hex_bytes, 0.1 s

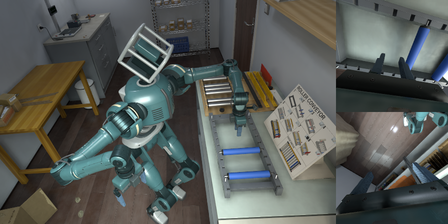R -228 770 515, 0 100 0, 60 0 80, 110. L 274 853 891, 1 100 -1, -1 0 -100, 39. Base. Camera 972, -7 61 79, 99 12 0

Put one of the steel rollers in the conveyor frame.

8008008008008008000007FA6A6801800800800A55800800800
